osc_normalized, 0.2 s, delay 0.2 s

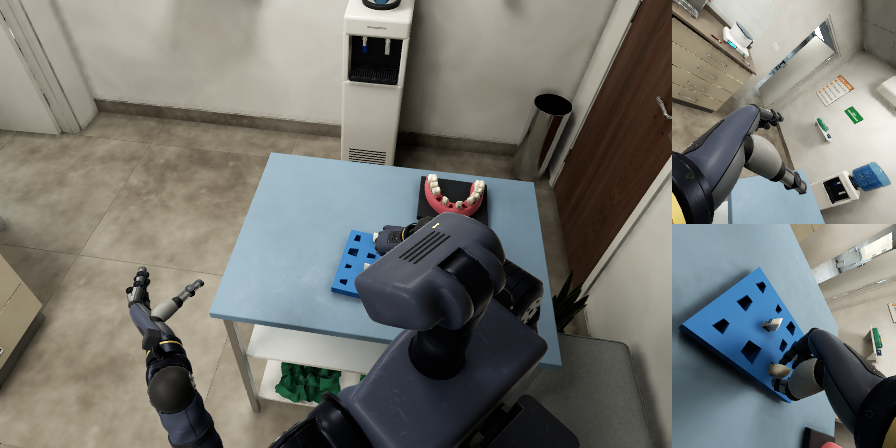R 447 -352 897, 14 -32 -94, 83 56 -7, 10, tips 15 28 125, 15 63 126, 6 44 74, -10 40 66, -21 39 60. L 510 217 1228, 58 -81 -5, -81 -58 5, 96, tips 15 12 123, 21 -106 124, 4 -106 125, -13 -107 122, -28 -104 102. Base. Camera -101 321 1997, 50 -43 -75, -64 -77 1

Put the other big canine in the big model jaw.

[-0.001, -0.012, 0.125, -0.001, 0.000, 0.015, 1.00, 0.001, 0.018, -0.003, 0.003, -0.013, -0.005, 0.000, 0.002, -0.013, 0.000, 0.000, -0.011, 0.000, 0.010, -0.011, 0.000, 0.000, 0.000, 0.000, 0.000, 0.000, -1.00, 0.000, 0.000, 0.000, 0.000, 0.000, 0.000, 0.000, 0.000, 0.000, 0.000, 0.000, 0.000, 0.000, 0.000, 0.000, 0.000, 0.000, 0.000]
